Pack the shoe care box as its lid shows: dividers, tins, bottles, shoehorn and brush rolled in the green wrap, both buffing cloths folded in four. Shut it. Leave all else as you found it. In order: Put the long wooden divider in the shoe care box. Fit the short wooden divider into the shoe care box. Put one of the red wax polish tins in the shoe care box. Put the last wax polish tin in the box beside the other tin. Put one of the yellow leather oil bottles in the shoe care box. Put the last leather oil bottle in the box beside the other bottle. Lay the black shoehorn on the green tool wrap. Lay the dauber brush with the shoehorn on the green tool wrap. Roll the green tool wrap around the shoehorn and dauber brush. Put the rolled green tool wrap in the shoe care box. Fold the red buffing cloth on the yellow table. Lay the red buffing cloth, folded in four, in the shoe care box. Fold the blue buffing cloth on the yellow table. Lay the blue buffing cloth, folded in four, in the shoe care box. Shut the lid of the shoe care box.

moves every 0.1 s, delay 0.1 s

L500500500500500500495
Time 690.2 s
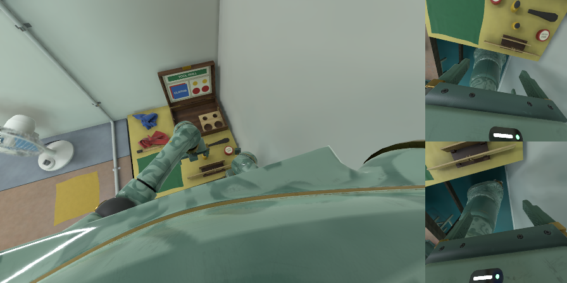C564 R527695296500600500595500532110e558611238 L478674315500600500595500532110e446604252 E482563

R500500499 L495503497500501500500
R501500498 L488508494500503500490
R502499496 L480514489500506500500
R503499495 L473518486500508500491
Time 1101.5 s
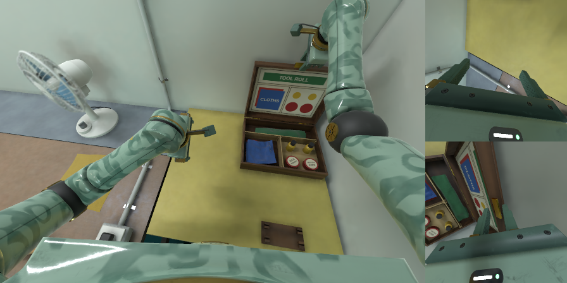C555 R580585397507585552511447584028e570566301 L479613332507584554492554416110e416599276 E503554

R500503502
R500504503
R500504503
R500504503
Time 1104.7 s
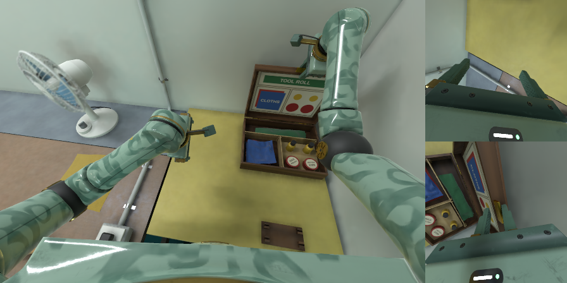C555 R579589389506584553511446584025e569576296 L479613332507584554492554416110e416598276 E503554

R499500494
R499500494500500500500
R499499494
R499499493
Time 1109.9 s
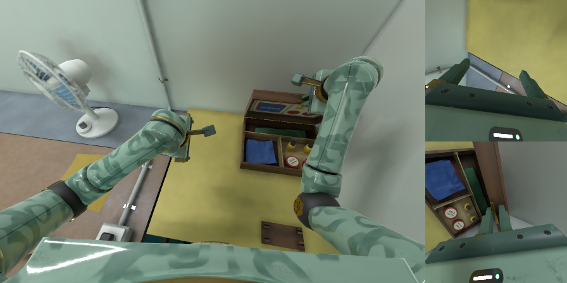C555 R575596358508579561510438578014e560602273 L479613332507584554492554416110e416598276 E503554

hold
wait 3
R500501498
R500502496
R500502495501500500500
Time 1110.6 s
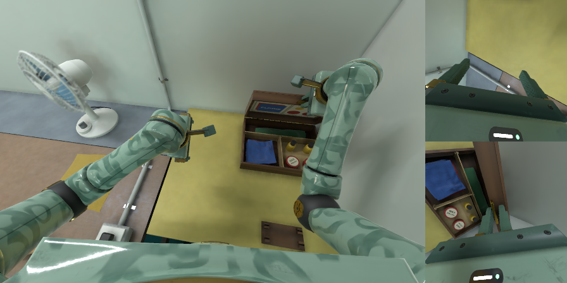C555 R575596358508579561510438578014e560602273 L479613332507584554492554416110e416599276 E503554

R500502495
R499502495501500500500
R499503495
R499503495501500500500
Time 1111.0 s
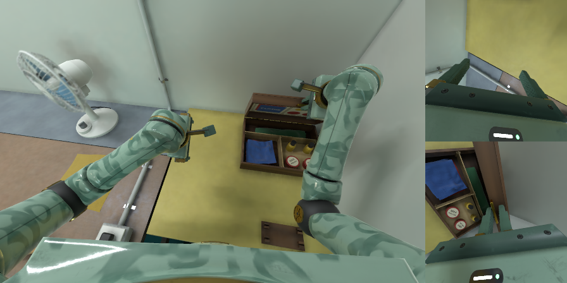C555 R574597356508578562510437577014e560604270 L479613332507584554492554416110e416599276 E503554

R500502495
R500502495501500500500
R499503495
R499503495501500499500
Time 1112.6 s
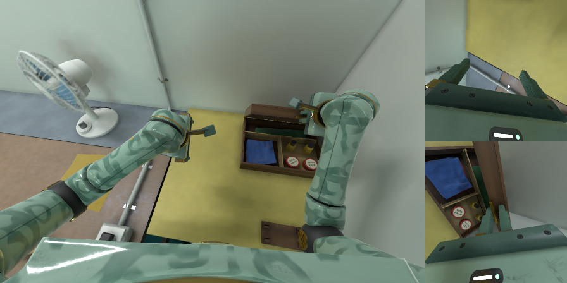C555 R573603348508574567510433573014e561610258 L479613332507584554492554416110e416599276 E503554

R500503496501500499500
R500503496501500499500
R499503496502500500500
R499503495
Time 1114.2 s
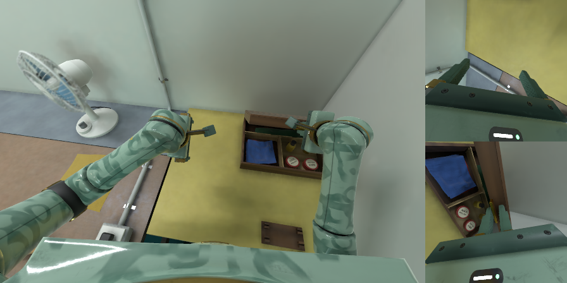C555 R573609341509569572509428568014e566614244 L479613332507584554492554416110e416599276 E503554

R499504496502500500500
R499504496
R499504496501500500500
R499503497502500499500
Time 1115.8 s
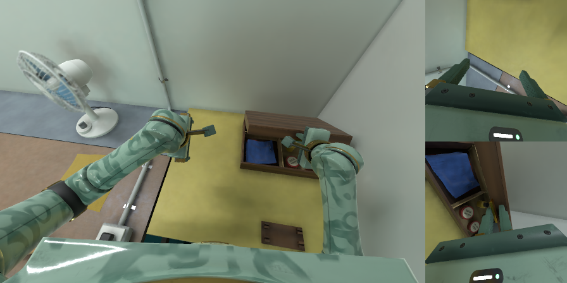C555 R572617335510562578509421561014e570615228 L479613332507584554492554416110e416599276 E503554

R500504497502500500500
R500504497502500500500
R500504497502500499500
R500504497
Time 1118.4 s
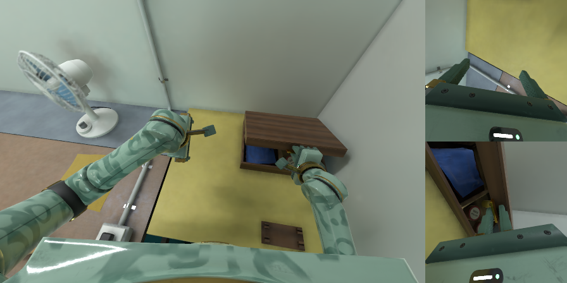C555 R571627330512551585507414551014e571613212 L479613332507584554492554416110e416598276 E503554

R500504498501500499500
R500504498502500499500
R500505498
R500505498501500500500
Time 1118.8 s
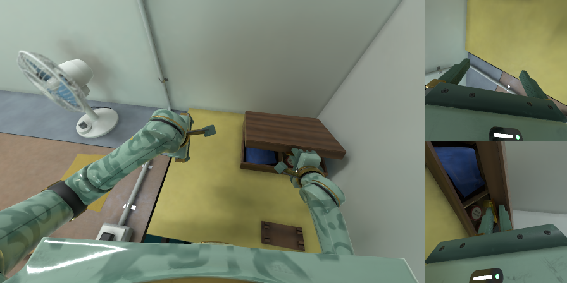C555 R571629329512549586506413549014e570613210 L479613332507584554492554416110e416599276 E503554

R500505498501500500500
R500504498502500500500
R500504498
R500504498501501500500
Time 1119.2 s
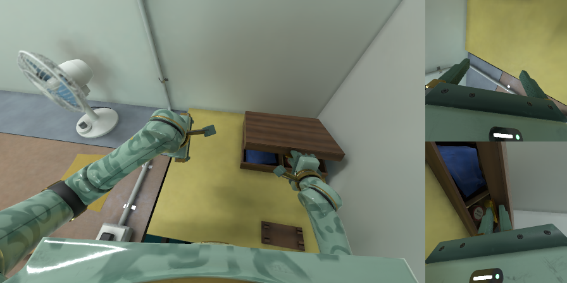C555 R571631328512547587506412547014e570612208 L479613332507584554492554416110e416599276 E503554

R500505498502500499500
R500505498
R500505498501500500500
R500504498501501500500
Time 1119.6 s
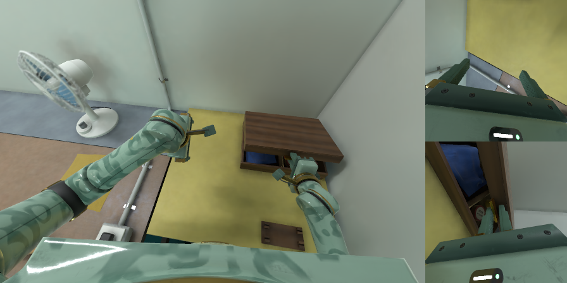C555 R571634327512545588505411545014e570612206 L479613332507584554492554416110e416599276 E503554

R500505498502500500500
R500505498502500500500
R500504498
R500504498501500499500
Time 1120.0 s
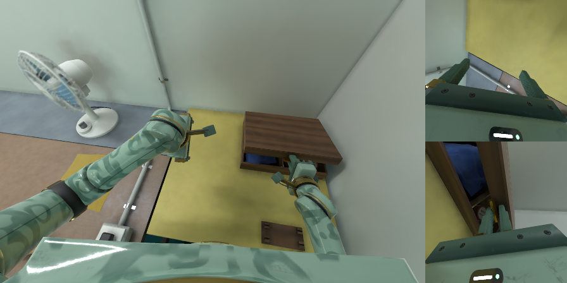C555 R571636326512543589506410543014e569612205 L479613332507584554492554416110e416599276 E503554

R500504498502500499500
R500505498
R499505498501500500500
R499504499502500500500
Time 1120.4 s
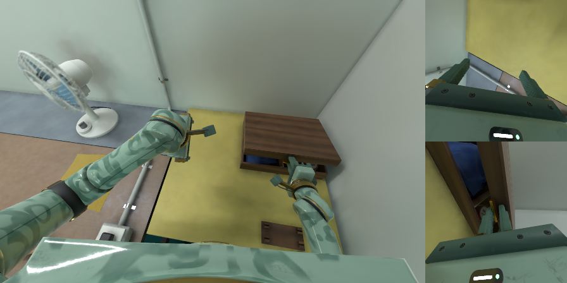C555 R571638326513541590505409541014e567611204 L479613332507584554492554416110e416599276 E503554

R499504499
R500505499
R500505499501500500500
R500505498
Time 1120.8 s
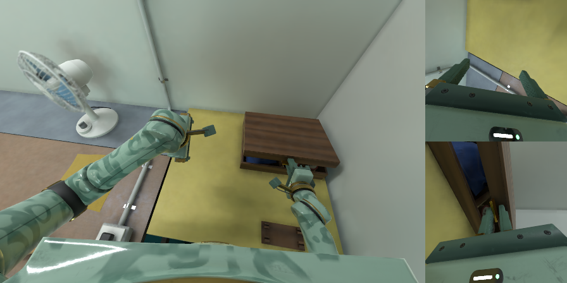C555 R571640325513540591505408539014e566611203 L479613332507584554492554416110e416599276 E503554

R500505498501500499500
R500505499
R500505499501500500500
R500504499
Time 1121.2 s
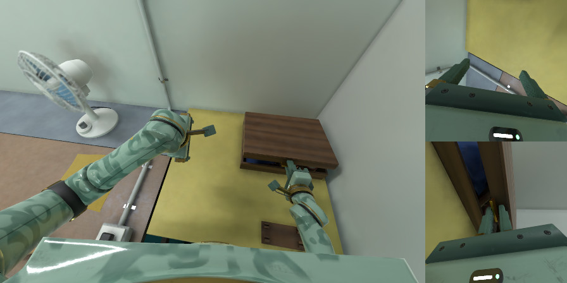C555 R571643325513538591504408538014e564611203 L479613332507584554492554416110e416599276 E503554

R499505499501500500500
R500505499
R500505499
R500504499501500500500
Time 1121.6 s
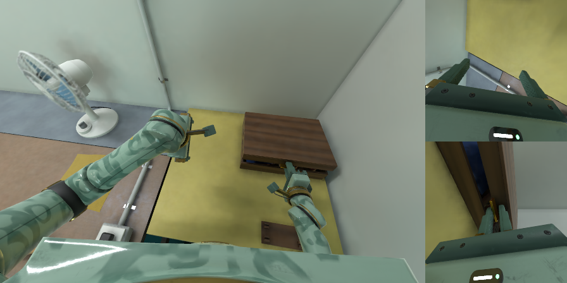C555 R570645324513537592505407537014e563611203 L479613332507584554492554416110e416599276 E503554

R500505499
R500506499
R500505499501500499500
R500504500
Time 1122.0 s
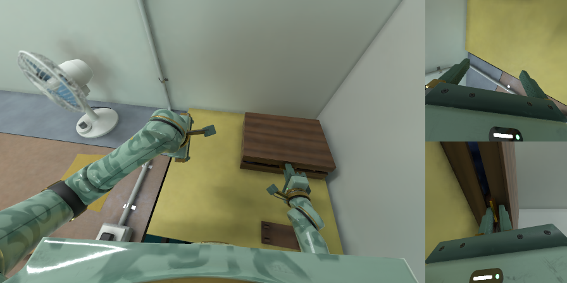C555 R570647324513536592505407536014e562611203 L479613332507584554492554416110e416599276 E503554

R500504500
R500503500
R500503500
R500503500501500500500
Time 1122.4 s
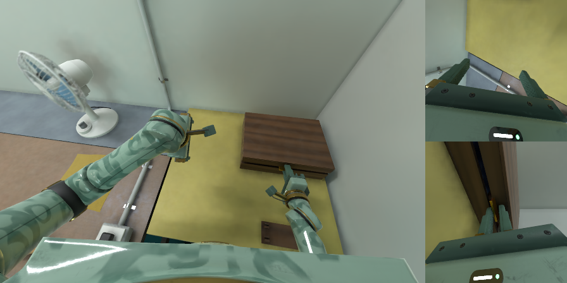C555 R570649324513535593504406535015e561611203 L479613332507584554492554416110e416599276 E503554

R500503500
R500502500
R500502500
R500502500
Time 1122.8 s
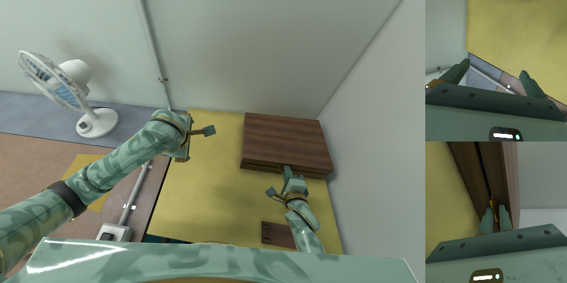C555 R570651324513534593504406534014e560611203 L479613332507584554492554416110e416599276 E503554

R500502500
hold
R500501500
hold
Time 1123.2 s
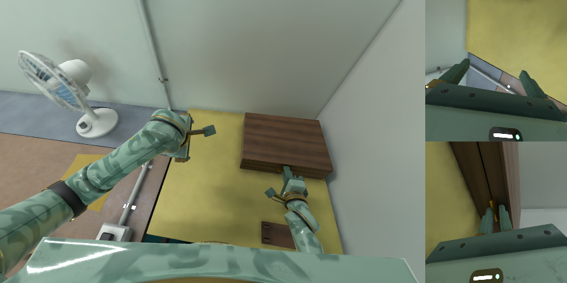C555 R570652323513535593504406534015e559611203 L479613332507584554492554416110e416599276 E503554

hold
R500500501
hold
R500499501501500500500
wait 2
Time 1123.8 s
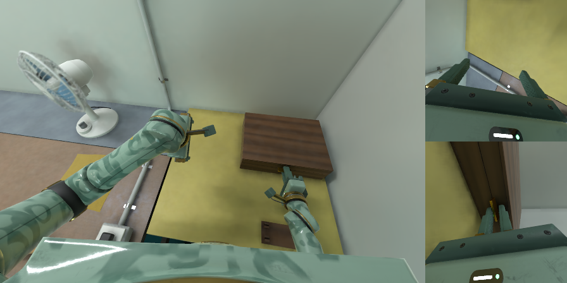C555 R570652324513534593504406534014e559611204 L479613332507584554492554416110e416599276 E503554

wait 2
R500500500500500500504
R500500499
R500499499500500500505
R500499498
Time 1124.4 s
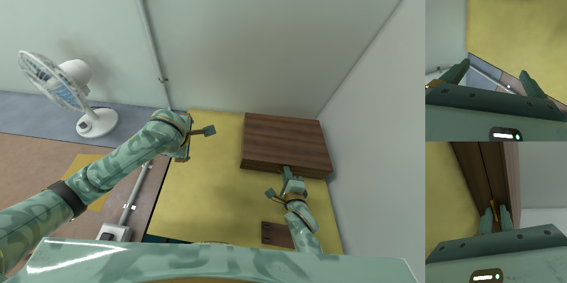C555 R570652323513534593504406534018e559611203 L479613332507584554492554416110e416599276 E503554

R500499497500500500503
R499500495
R499500494500500500503
R499500492
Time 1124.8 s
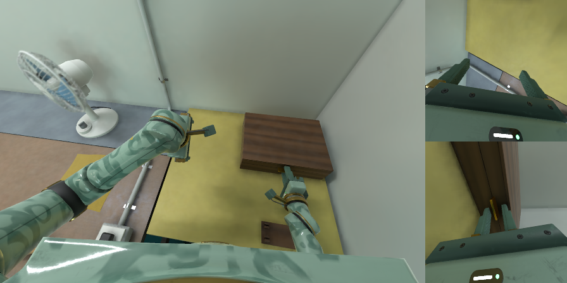C555 R570652322513534593505406534025e558611202 L479613332507584554492554416110e416598276 E503554

R499499491500500500504
R498496492
R497493492500500500512
R496488492499500500500
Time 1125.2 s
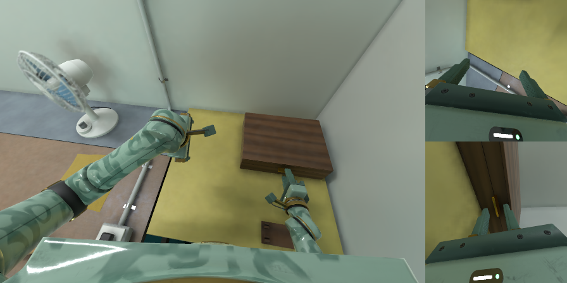C555 R570651319513534593504406534032e558610199 L479613332507584554492554416110e416599276 E503554

R495483493498500500511
R494479494497500500500
R493477495497500500516
R492474497497500501500
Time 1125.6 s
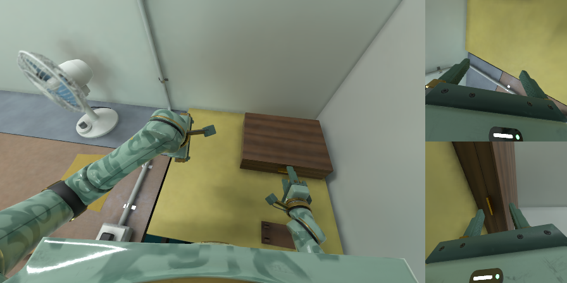C555 R568645316513537592504407537055e559608195 L479613332507584554492554416110e416599276 E503554

R492471499497500501516
R492469500497499501500
R492469501496499501516
R492468502496500501500
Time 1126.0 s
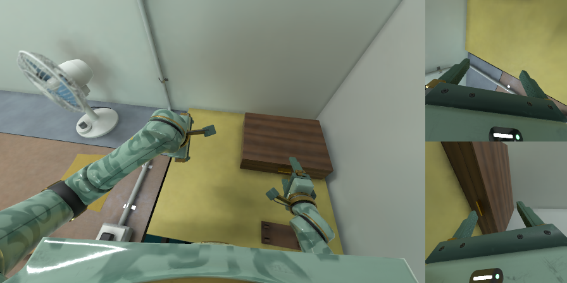C555 R564633315512541590505409541087e562607193 L479613332507584554492554416110e416599276 E503554

R491469502497500501507
R493475501498500500500
R495482500498500500500
R498490500
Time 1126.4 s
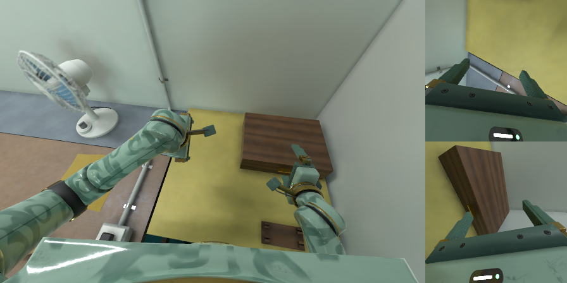C555 R561620315512546588506411546110e561609196 L479613332507584554492554416110e416599276 E503554

R499496501
hold
hold
hold
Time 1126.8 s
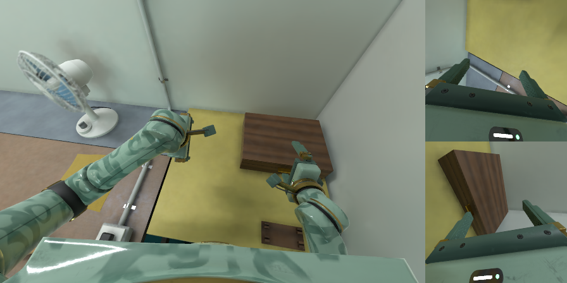C555 R560618315512547587506412547110e560609197 L479613332507584554492554416110e416599276 E503554

hold
hold
hold
hold
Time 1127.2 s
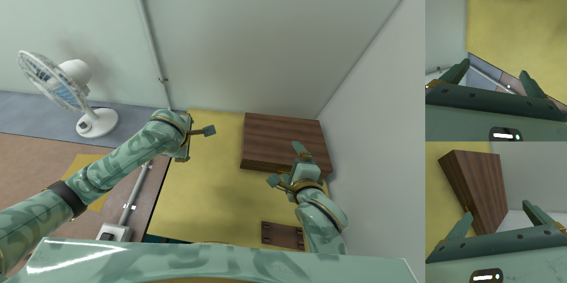C555 R560618315512547588506412546110e560609197 L479613332507584554492554416110e416599276 E503554

hold
hold
hold
hold
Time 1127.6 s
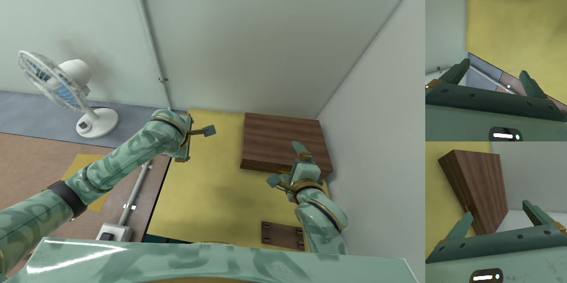C555 R560618315512547588506412546110e560609197 L479613332507584554492554416110e416599276 E503554

done
